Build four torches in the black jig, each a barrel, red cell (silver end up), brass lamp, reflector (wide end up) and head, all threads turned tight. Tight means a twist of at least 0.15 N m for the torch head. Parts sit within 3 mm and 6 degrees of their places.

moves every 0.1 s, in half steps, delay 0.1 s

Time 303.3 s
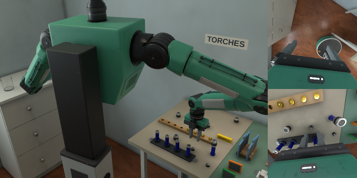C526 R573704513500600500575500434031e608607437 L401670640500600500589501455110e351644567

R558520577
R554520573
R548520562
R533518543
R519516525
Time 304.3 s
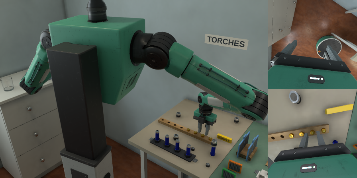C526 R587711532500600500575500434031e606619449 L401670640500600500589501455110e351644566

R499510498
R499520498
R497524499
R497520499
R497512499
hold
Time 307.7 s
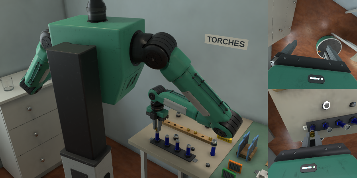C526 R524700528500600500575500434018e587646460 L401670640500600500589501455110e351644566

hold
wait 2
R499500498
R499504498
R500508496
R500510496
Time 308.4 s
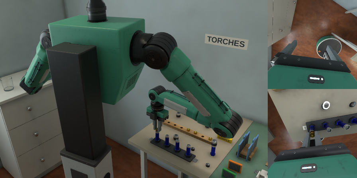C526 R524701527500600500575500434018e587646459 L401670640500600500589501455110e351644566

R501508497
R501498497
hold
R500500500
hold
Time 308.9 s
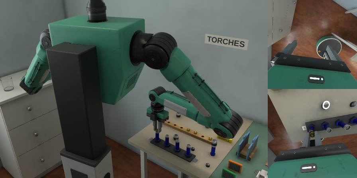C526 R524702527500600500575500434018e587646459 L401670640500600500589501455110e351644567

hold
hold
R499500498500500500513
hold
hold
hold
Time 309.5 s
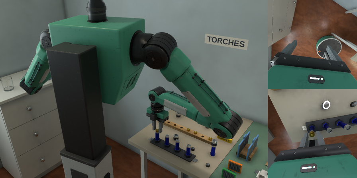C526 R524702527500600500575500434031e587646459 L401670640500600500589501455110e351644566

R501498497
R501488497
R504474498
R522474506
R546486517
R571502529
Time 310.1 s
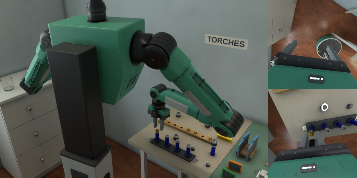C526 R527698528500600500575500434031e588645459 L401670640500600500589500455110e351644566

R586512534
R593520537
R593522537
R593526537
R592526538
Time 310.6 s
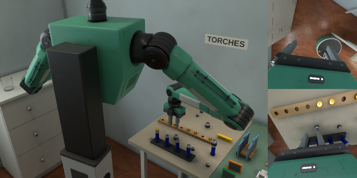C526 R552703539500600500575500434031e597635459 L401670640500600500589501455110e351644566

R586528535
R578526532e514486514
R559524523
R538520512
R517514504
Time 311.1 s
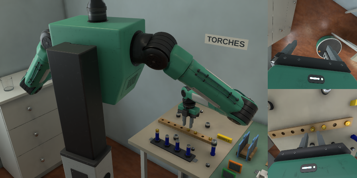C526 R569709546500600500575500434031e600632461 L401670640500600500589501455110e351644566

R504508500
hold
hold
R499500498
hold
hold
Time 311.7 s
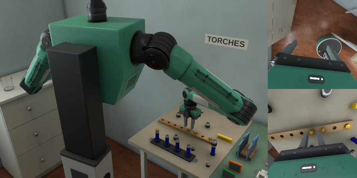C526 R570711546500600500575500434031e599633461 L401670640500600500589501455110e351644566

R499506498
R499518498
R497524499
R497522499
R500514500
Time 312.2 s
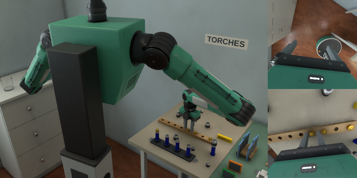C526 R570716547500600500575500434031e598635462 L401670640500600500589501455110e351644566

hold
hold
R501498497500500500482
hold
hold
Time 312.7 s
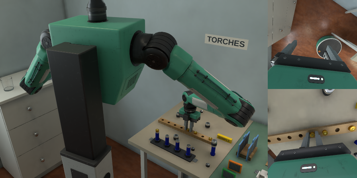C526 R570717547500600500575500434018e598635462 L401670640500600500589501455110e351644566

R499498498
hold
R496486495
R492470490
R472454475
R448448454
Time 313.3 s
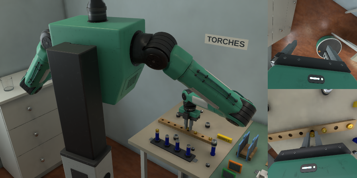C526 R568711545500600500575500434018e599633460 L401670640500600500589501455110e351644566

R431452438
R424460432
R421468429
R421472429e495498472
R423476430
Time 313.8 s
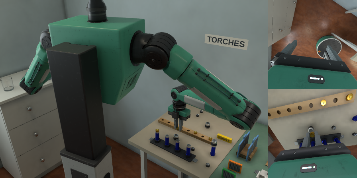C526 R550702529500600500575500434018e599631452 L401670640500600500589501455110e351644566

R428480437
R444490450
R465500467
R483508485
R493508494
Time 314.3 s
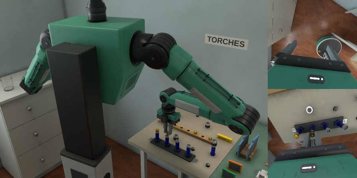C526 R536699517500600500575500434018e595633447 L401670640500600500589501455110e351644567

R499506498
hold
hold
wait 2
R499502498
R499506498
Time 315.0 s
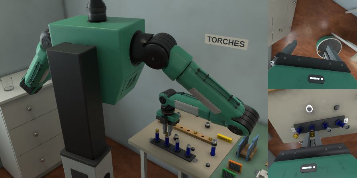C526 R536700517500600500575500434018e595634447 L401670640500600500589501455110e351644567

R499510498
R501510497
hold
hold
R499500498500500500513
